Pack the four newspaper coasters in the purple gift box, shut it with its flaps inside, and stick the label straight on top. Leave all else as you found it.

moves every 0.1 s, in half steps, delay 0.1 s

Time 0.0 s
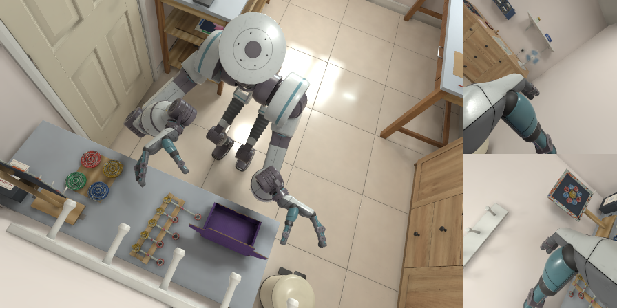C566 R473725326529505405404502471119t521486652i530630654m506630655e427815422 L595750277497507400400498503119t521513652i530370654m506370654e592855359

hold
B496500503
B486501509
B472502519
B458503529
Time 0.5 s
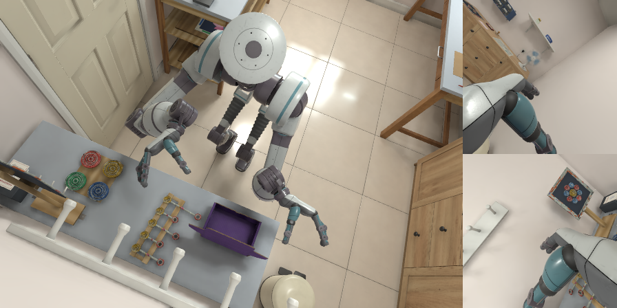C566 R478726326532505405405503468119t521486652i530630654m506630655e431815423 L602750280499508400400498500119t521514652i530370654m506370654e597855363

B446503537
B438503542
B434503545
B434502546
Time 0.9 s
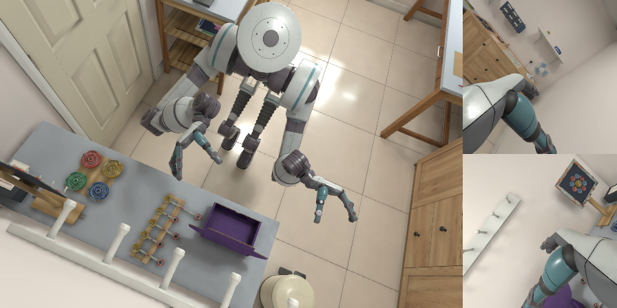C566 R510725337542505409409502458119t521486652i530630654m506630655e451816427 L638750305510508401401498489119t521514652i530370654m506370654e623855386

B436502545
B442502540
B452503534
B464502525
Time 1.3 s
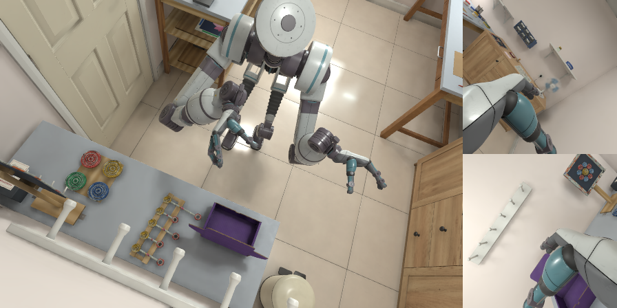C566 R542725353553505415415502447119t521486652i530630654m506630655e471815433 L673749337522507403403498477119t521514652i530370654m506370654e647855413

B478501516
hold
hold
hold
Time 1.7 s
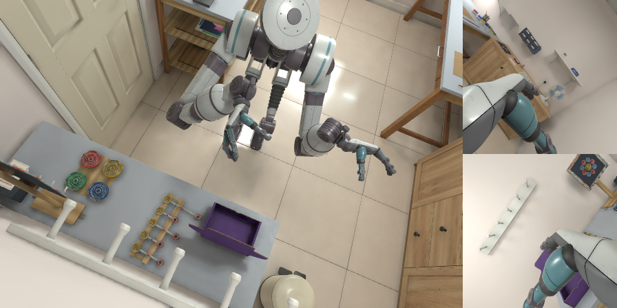C566 R546725355554505416416502446119t521486652i530630654m506630655e476815435 L677750342524507403403498476119t521514652i530370654m506370654e652855420

hold
hold
hold
hold
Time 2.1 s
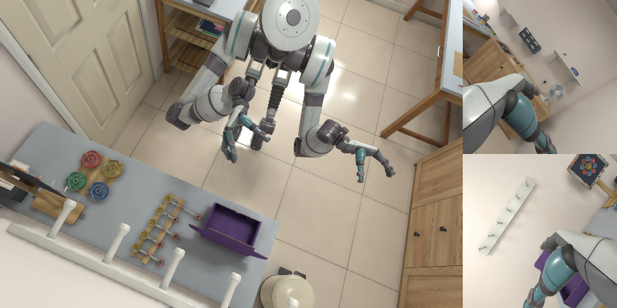C566 R546725355555505416416502446119t521486652i530630654m506630655e475815435 L677750341524507403403498475119t521514652i530370654m506370654e651855419

hold
hold
hold
hold
R500498500 L500498500
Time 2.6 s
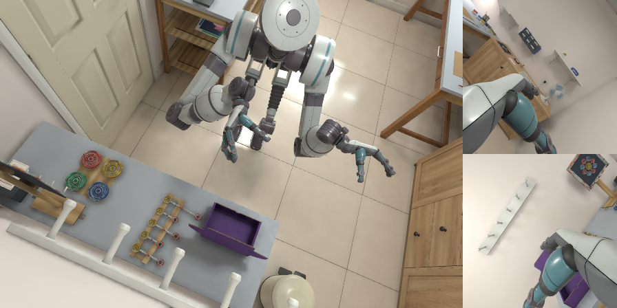C566 R546725355555505416416502446119t521486652i530630654m506630655e475815435 L677750341524508403403498475119t521514652i530370654m506370654e651855419

Re502502486 Le499504481
Re503504476 Le497508468
R500500500e504508468 L500500500e495510459
Re504504465 Le495508452
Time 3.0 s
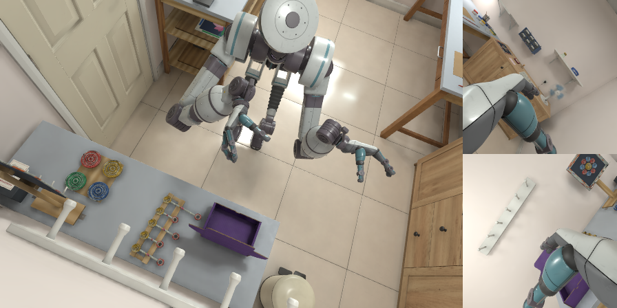C566 R546725355555505416416502446119t521486652i530630654m506630655e476816431 L677750341524508403403498475119t521514652i530370654m506370654e651856415

Re505506462 Le496510449
Re505506459 Le496510446
Re507506461 Le494508447
R499500498e504506465 L500500500e494508450
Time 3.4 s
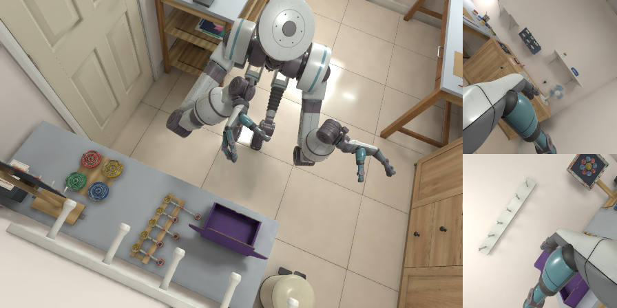C566 R546725355554505416416502446119t521486652i530630654m506630655e477818424 L677750341525508403403498475119t521514652i530370654m506370654e650858404

Re504506468 L500500500e496508456
Re504504475 L500502500e497506465
R503500500 L500502500e498504477
R500502500 Le499502488
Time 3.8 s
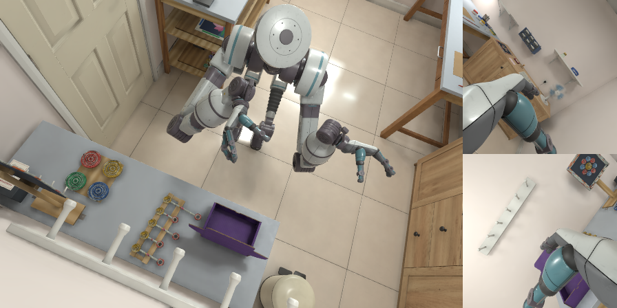C566 R546725355555505416416502446119t521486652i530630654m506630655e478819418 L677750341524508403403498475119t521514652i530370654m506370654e649859397

hold
hold
hold
hold
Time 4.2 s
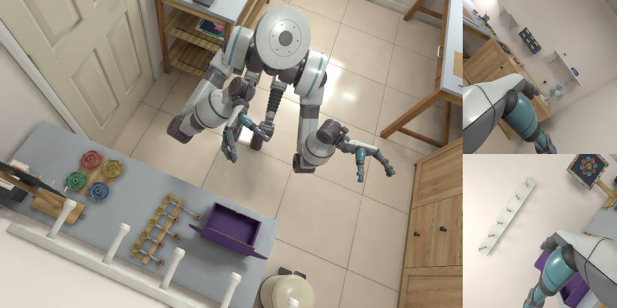C566 R546725355555505416416502446119t521486652i530630654m506630655e478819418 L677750341524508403403498475119t521514652i530370654m506370654e650859396

hold
Ri498500500m500490500
Ri496500500m500463493 L500500500
Ri493500499m501436468
Ri494500499m502440450
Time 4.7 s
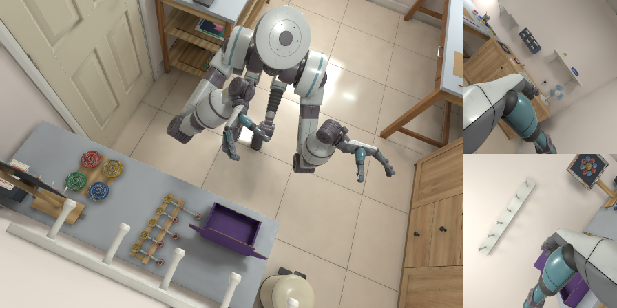C566 R546725355555505416416502446095t521486652i524629653m506575634e478819418 L677750341524507403403498475119t521514652i530370654m506370654e649859396

Rm503466450
hold
hold
Rm500500496
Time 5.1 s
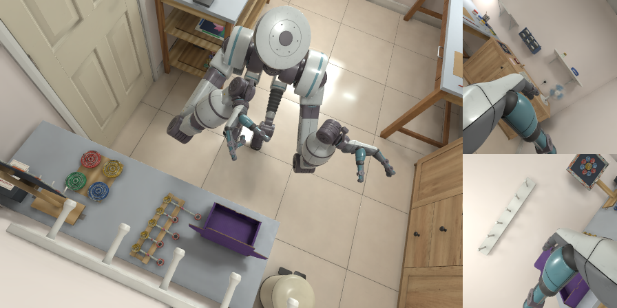C566 R546725355555505416416502446085t521486652i522629653m508554595e478819418 L677750341524507403403498475119t521514652i530370654m506370654e650859396

hold
hold
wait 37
R463512480510504507500t500502501i500498501 L482480464503510490500t500499500i500501500m500501500
R428524461519510513500t500503501i500497501 L461460427505518479500t500496501i500504501m500505500e518474477
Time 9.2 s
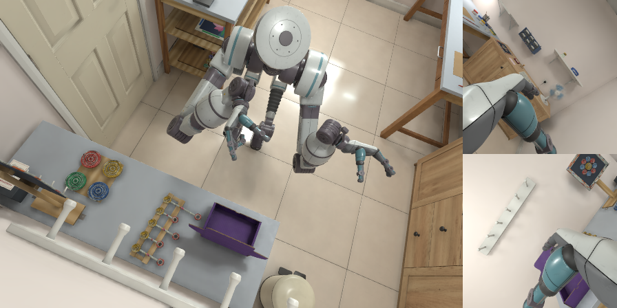C566 R544726354554508416416502446085t521486652i522629653m508555593e477819419 L676749339523508403403500477119t521513652i530371654m506370654e650859396

R400534456523512515500e439486539 L448450407506524471500t500493501i500507501m500508500e527466473
R396542468522510514500t500503501i500498501e438494547 L444454407505526469500t500490501i500508501m500510500e533470477
R397544483521510512500e438504554 L446456411505526469500t500489500i500509500m500511500e532472480
R397546493517510510500t500502501i500498501e441508559 L447458415502526469500t500489500i500509500m500511500e536472482
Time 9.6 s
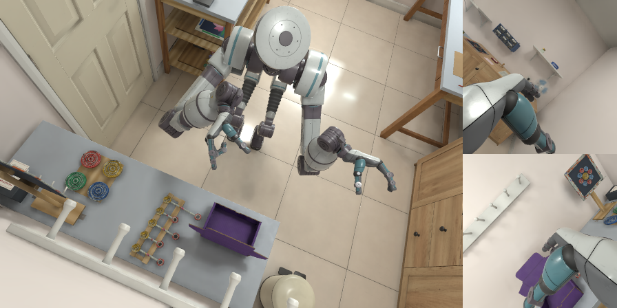C566 R521736346545527415411501454080t522490653i522626654m508555593e465818428 L664739318507510401403523496097t522500653i530383655m506383654e655852390

R398548499516508508500e443512565 L446464418502528469500t500490500i500510500m500511500e540476487
R396550503516508508500i499498501e446516568 L447470422502528469500t500490500i500510500m500510500e542478490
R397548507516508508500t499502500i499498500e450514570 L445474426501528467500t500489500i500511500m500511500e545478495
R398550512515508507500t500506501i500494501m500500498e452516574 L447478432501528467500t500489500i500510500m500510500e550478494
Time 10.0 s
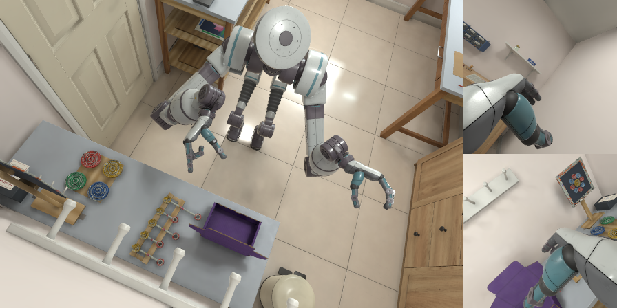C566 R503745346539537416409500458077t522492653i521623655m508555593e453820441 L654733304493512401409541512074t522489653i530394655m506395654e663847388

R400552515513508505500t500501500i500499500m500499500e454518577 L447482437500528468500t500490500i500510500m500511500e552478497
R400552518512506506500t500500499m500500501e455518579 L448486441500528468500t500491500i500510500m500505500e555478498
R400552518512506506500t500499499e459516581 L448490444498528467500t500491500i500511500m500505500e556476499
R401554519512506506500i500499500e463514583 L448494448498528467500t500491500i500506500m500506500e557474501
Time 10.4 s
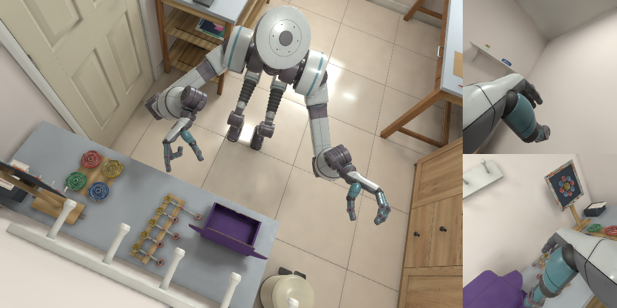C566 R479757350533547418407500462074t522494653i521622655m508555593e444824457 L641731291476517404427562529048t522476653i530409655m506406654e673842387

R402552521511506505500t500501500i500499500e466512583 L449498453498526467500t500491500i500506500m500509500e558472503
R400552525511506505500i500499500e467510585 L451502456498526467500t500490500i500507500m500510500e558468503
R401554526512506503500e472510584 L450506457498526467500t500490500i500509500m500511500e560466501
R401554526510506503500e474508585 L450508462497526468500t500490500i500510500m500511500e561460503
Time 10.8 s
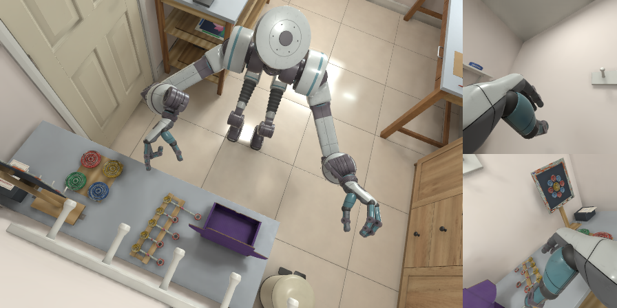C566 R459768355529554421406500466072t522495653i522620655m508555593e437826474 L631732282465524409449576540025t522464653i530418655m506419655e684835387

R402554528510506503500 L451512466497526468500t500490500i500511500m500511500
R403554530510504503500 L449514470497526465500t500497500i500507500m500505500
R403552530510504503500 L449516473497524465500t500496500i500507500m500505500
R403554530510506503500 L450520474497524465500t499496500i500507500m500505500
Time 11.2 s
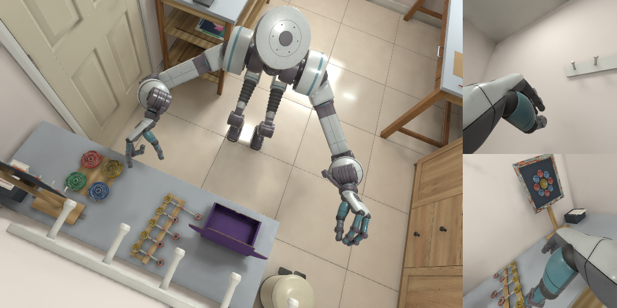C566 R442778359526559423405500468072t522495653i522620655m508555593e433828490 L622735277458531415472585545010t522458653i530427655m506427655e695826387

R402554531510506503500e489496574 L451524476497524465500t500495500i500507500m500506500
R403554533510504503500e491494573 L452526480497524465500t500495500i500506499m500506500
R404554534510504503500e493494569 L452528485497522465500t500495500m500505500
R404556534508504501500e496498560 L451532486497522465500t500498499i500503499m500501499
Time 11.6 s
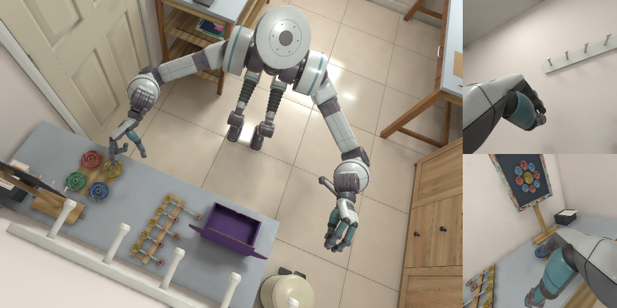C566 R420790367522565427404500471072t522495653i522620655m508555593e431827504 L611741272455542421503589545000t522451654i530435655m506435655e704814387

R404556534507506503500e498498556 L450536489497522465500t501490496i500508497m500503498
R410552532507504503500 L454536491498520467500t502481493i499513495m500506497
R437534523 L469524495500514476500t502479492i499514494m500507497
R471516511503502500500 L486512498501508487500t502488496i499509496m500502499
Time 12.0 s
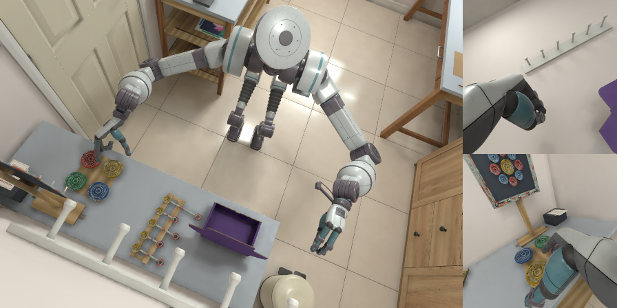C566 R404799372521567429404500472072t522495653i522620655m508555593e431827514 L603747271455549425524587543000t521448652i529436655m506438653e709803386

R494504502 L497504500t501497499i501504499m500499501
R500498500501502502500 L500504500500502500500t501501500i501501500m500498502
Lm500498501
Lt500500499
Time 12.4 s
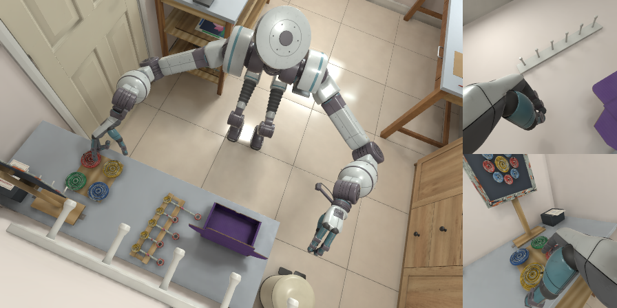C566 R404799372520568429404500473072t522495653i522620655m508555593e431827514 L603748271455550426526587542000t521450653i530435655m506436654e710802386

hold
Lt500498499
R502504496
R504520482 Lt501489497i499507497m500503499
R508540467t500501500 Lt502486496i499509496m500504498
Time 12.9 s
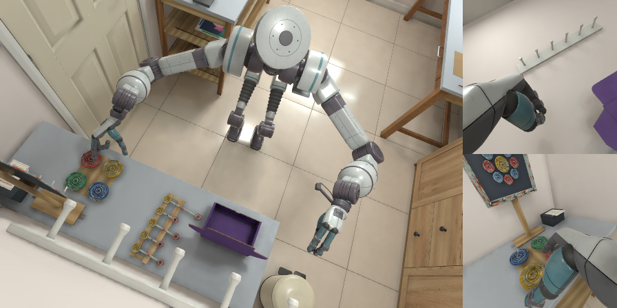C566 R404800372519568429404500473072t522495653i522620655m508555593e431827513 L603748271455550426526587542000t521450652i530436655m506436654e709801386

R511550460 Lt501495499i500504499m500501500
R510548463t500501500i500499500 Lt501500500i500501499m500499500
R507538473 Lt501501500i500501499
R506532484
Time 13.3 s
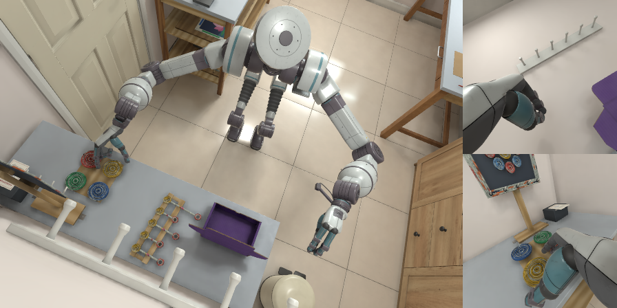C566 R406809364520568430404500473071t522496653i522620655m508555593e434832509 L603748271455550426526587543000t520449652i530435655m506436654e709801386

R503516493
Li500502500
R500500500
R500500500t500503500i500499500 Lt501499500
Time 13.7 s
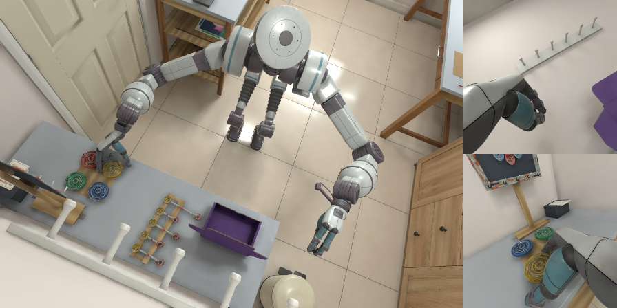C566 R406812363519568429404500473070t522496653i522619655m508555593e435834508 L603748271455550426526587542000t520450652i531435655m506436654e709801386

Rt500506500i500496500
Rt500506500i500496500
Rt500506500i500496500
Rt500505500i500496500
Rt500505500i500496500
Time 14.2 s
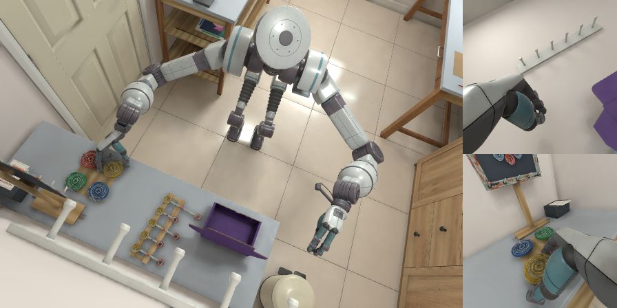C566 R406812363519568429404500473060t522504653i522614655m508555593e435834508 L603748271455550426526587542000t520450652i531435655m506436654e709801386

Rt500505500i500496500
Rt500505500i500496500 Lt501498500
Rt499500500i500501500 Li499502499
Rt500503500i500497500m500500499
Rt500507500i500493500m501499496
hold
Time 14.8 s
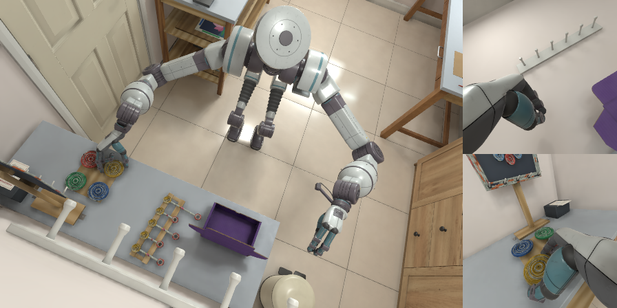C566 R406812363519568429404500473053t522509653i522610655m508555592e435834508 L603748271455550426526587542000t520450653i530435655m506436654e709801386

Rt500508500i500492500m500500496
Rt500509500m500500496
Rm500500496
Rm500500496
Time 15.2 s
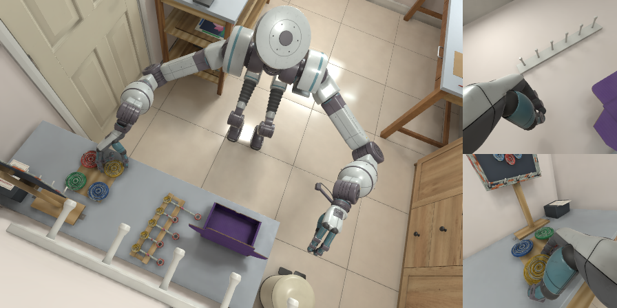C566 R406812363519568429404500473052t521509653i521609654m509554586e435834508 L603748271455550426526587542000t520450653i530435655m506436654e709801386

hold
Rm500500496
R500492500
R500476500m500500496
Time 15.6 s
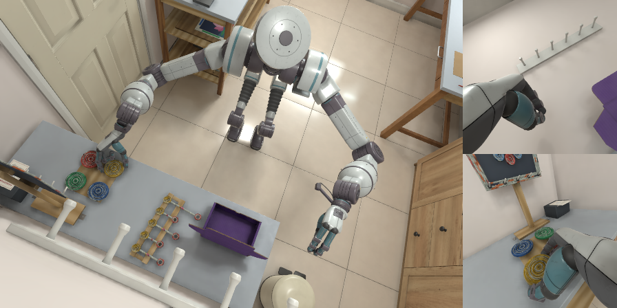C566 R406812363519568429404500473052t521509653i521609654m509554582e435833508 L603748271455550426526587542000t520450653i530435655m506436654e709801386

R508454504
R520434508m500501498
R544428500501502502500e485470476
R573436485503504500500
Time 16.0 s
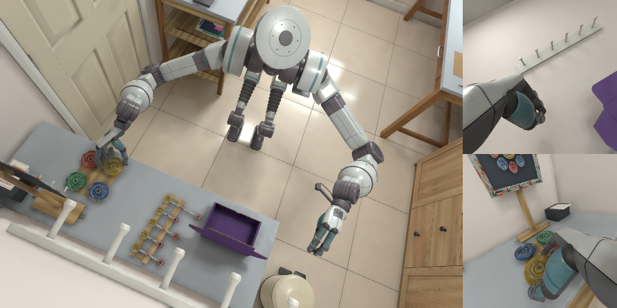C566 R409802364519568429404500474051t521510653i521608654m509555579e432829505 L603748271455550426526587542000t520450653i530435655m506436654e709801386

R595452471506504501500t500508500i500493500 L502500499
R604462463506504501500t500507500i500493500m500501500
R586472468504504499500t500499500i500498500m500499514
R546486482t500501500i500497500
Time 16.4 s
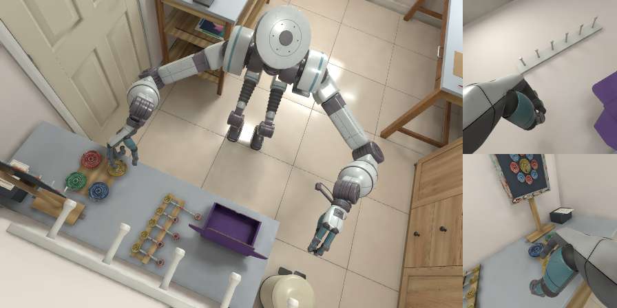C566 R427793358516570431403500477035t521521653i521597655m509556579e433828491 L603748271455550426526587543000t520450653i530435655m506436654e710801386

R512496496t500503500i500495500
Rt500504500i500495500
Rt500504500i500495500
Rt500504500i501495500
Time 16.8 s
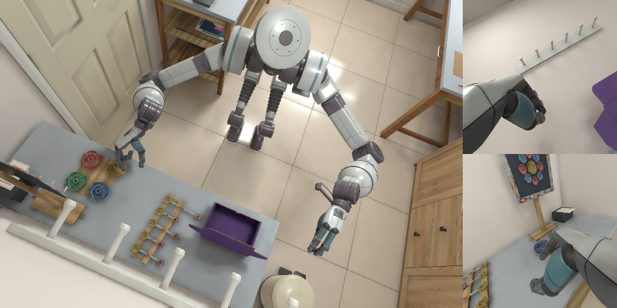C566 R431791357516570431403501478030t521523653i522593655m509554593e434827489 L603747271455550426526587542000t520450653i530435655m506436654e709801386

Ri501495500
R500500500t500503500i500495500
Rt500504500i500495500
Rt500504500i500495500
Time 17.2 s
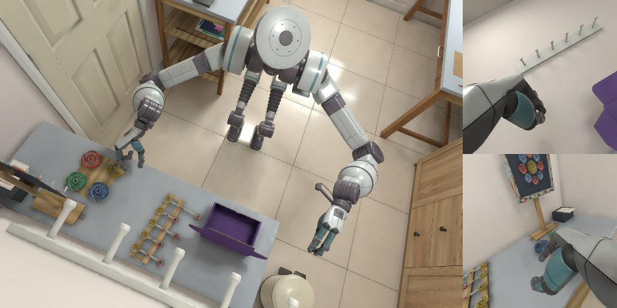C566 R431791357517570431403501477023t521527653i522587655m509554593e434827489 L603748271455550426526587542000t520450653i530435655m506436654e710801387

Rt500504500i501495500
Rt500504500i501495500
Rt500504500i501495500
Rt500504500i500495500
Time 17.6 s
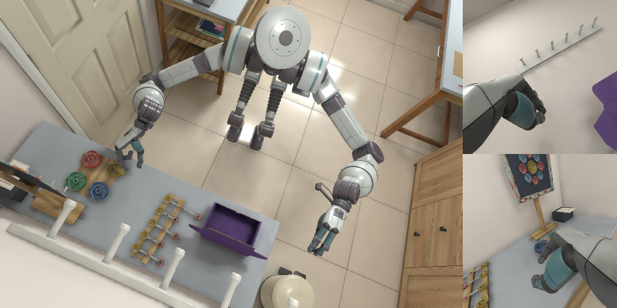C566 R431791357517570431403501477015t521532653i523581655m509554593e434827489 L603748271455550426526587542000t520450653i530435655m506436654e710801387

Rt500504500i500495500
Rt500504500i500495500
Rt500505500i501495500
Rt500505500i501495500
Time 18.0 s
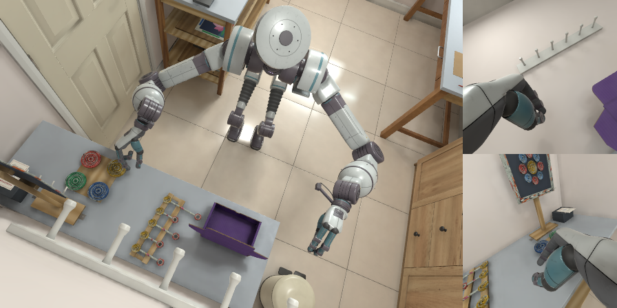C566 R431791357517570431403501477007t522537653i524575655m509554593e434827489 L603748271455550426526587542000t520450653i530435655m506436654e710801387

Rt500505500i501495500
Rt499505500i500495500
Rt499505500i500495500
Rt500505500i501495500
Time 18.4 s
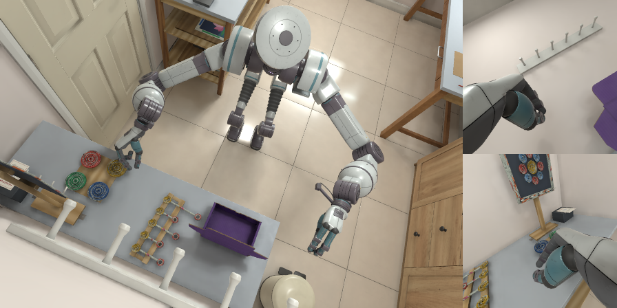C566 R431791357517570431403501477000t521543653i524569655m509554593e434827489 L603748271455550426526587542000t520450653i530435655m506436654e710801387

R489500513500508500500t500498500i499506500
R467500533498522501500t500493500i498511500
R450502553497536502500t500489500i497517501 Lt501499499
R446506558496542501500t500489500i498513500
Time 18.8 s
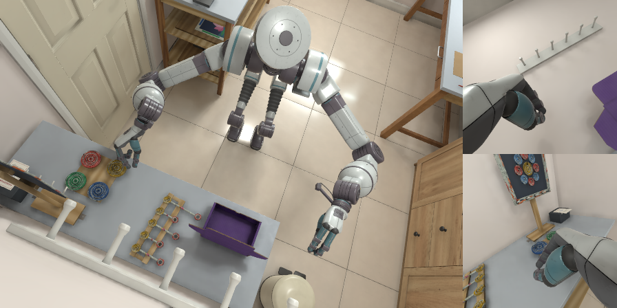C566 R426791361510570429401500487003t521541653i524575655m509554593e433828493 L603748271454550426526587543000t520450653i530435655m506436654e710801387

R448518554497538500500t500489500i499511499e498504531
R450540548500530500500t500489500i499510499e500508544
R457548540501522502500t500489500i499511500e501510546
R474534526t500488500i499511500
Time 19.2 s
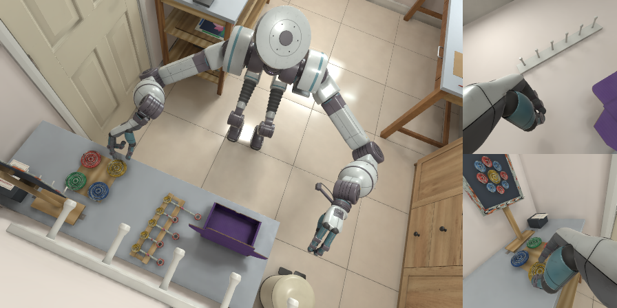C566 R415797372493569428401500510025t521527653i522590655m509554593e433830501 L603748271454550426526587542000t520450652i530435654m506436654e710801387

R490514510500506500500t500488500i499511500
R500504500500502500500t501488500i500511500
Rt500489500i500511500
R500500500t500489500i500510500
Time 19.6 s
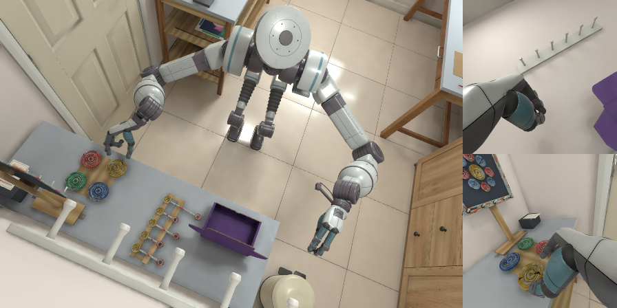C566 R413800374490568428401500514049t521511654i521606655m509554593e433830502 L603748271455550426526587543000t520450652i530435654m506436654e710801387

Rt500489500i500510500
Rt500489500i500510500
Rt500492500i500508500
hold
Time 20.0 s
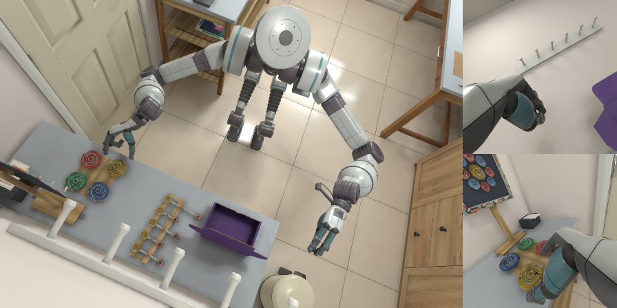C566 R413800374490568428401500514067t521498654i521618655m509554593e433830502 L603748271455550426526587542000t520450652i530435654m506436654e710801387

Lt501498500
hold
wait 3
R498520480
R494540460
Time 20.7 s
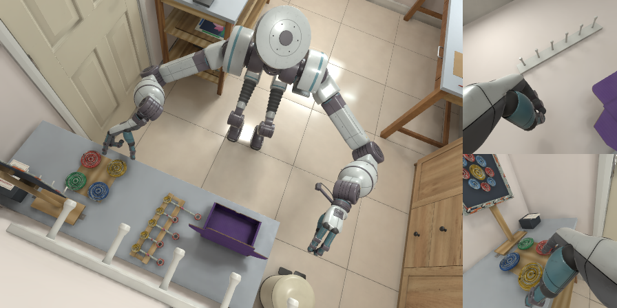C566 R412800373489568428401500514071t521496654i521621655m509554593e434831502 L603747271454550426526587542000t520450652i530435655m506436654e709801386

R494554450
R495548455
R497540468i500501500e508514487
R496530481t500504501i500497501m500500498
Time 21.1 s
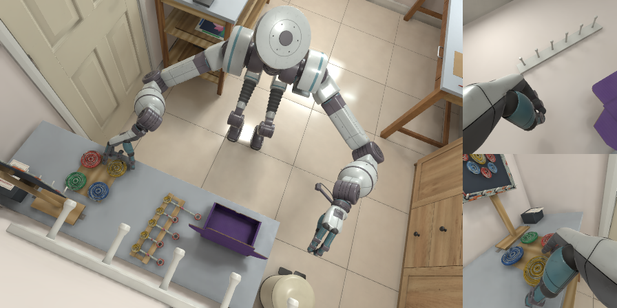C566 R412810364490568428401500514072t521496654i521621655m509554593e437835497 L603748271455550426526587543000t520450652i530435655m506436654e710801386

R497518492t500501500i500498500m499500500
R500508497t500501500i500499500m499500500
Rt500503500i500498500m500500498
Rm501500496
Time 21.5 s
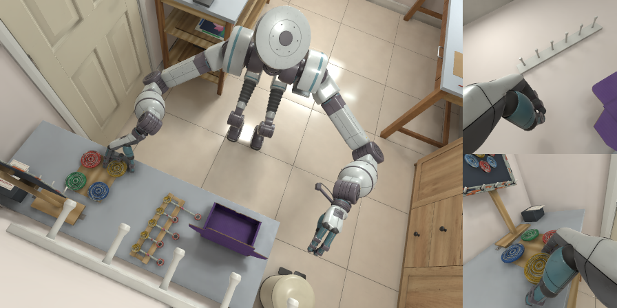C566 R411813363490568428401500514068t521498654i521619655m508554592e437836497 L603747271454550426526587542000t520450652i530435655m506436654e710801386

Rt500504501i500496501
Rt500504501i500496501m500500496
Rt500503500m500500496
Rm500500496
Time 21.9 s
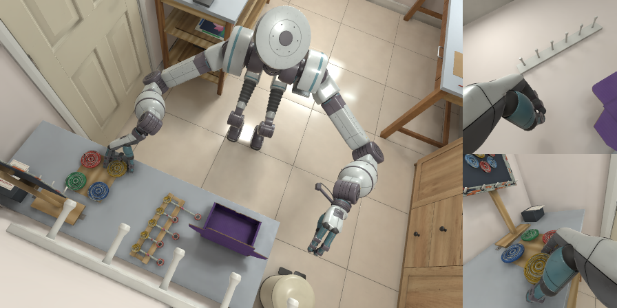C566 R411812363489568428401500514061t521504655i521617656m509554586e437836497 L603748271455550426526587542000t520450652i530435655m506436654e710801386

Ri500497500m500500496
Rm500500496
Rt500501500i500497500m500500496
Ri500496500m500501497
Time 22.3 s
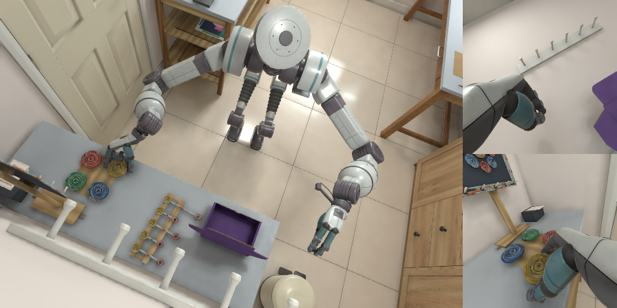C566 R411812363489568428401500514061t521504654i522616656m509555581e437836497 L603748271455550426526587542000t520450652i530435655m506436654e710801386

Rt500502500m500501498
hold
Rt500502500i500496500
Rt500502500i500495500
hold
Rt500502500i500495501m500500499
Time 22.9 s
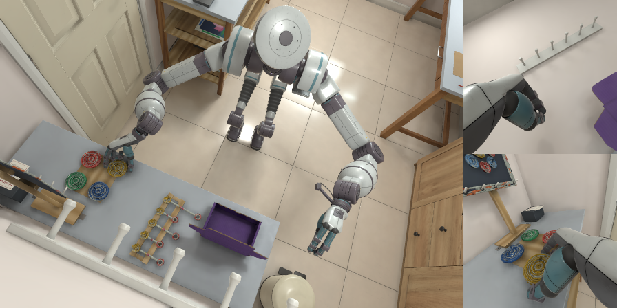C566 R411812363489568428401500514057t522507654i522614656m509555579e437836497 L603747271455550426526587542000t520450652i530435655m506436654e710801386

Rt500502500i500495501
Ri500495500
hold
Rt500501500
Rt500502499i500495500
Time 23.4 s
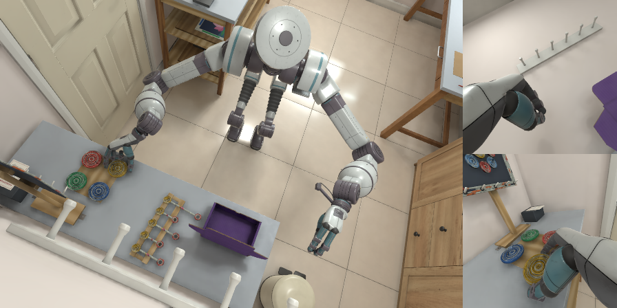C566 R411812363489568428401500514055t522509654i522612655m509555578e437836497 L603748271455550426526587542000t520450652i530435655m506436654e710801386

Rt500503499i500494500
Rt500503499i500493500
Rt500505500i500492500
Rt500506500i500491500 Lt501499499
Rt500507500
Li500501500
R500490500
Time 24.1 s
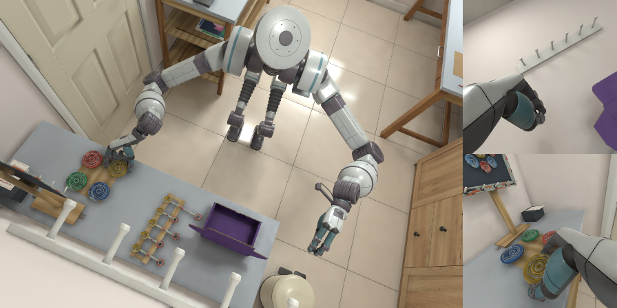C566 R411813363489568428401500514053t521510653i522610655m509555578e437836497 L603748271455550426526587542000t520450652i530435654m506436654e710801386

R501474502
R510450503 Lt501498500i500502499
R523430505e491474470
R550424498502500499500e494472453
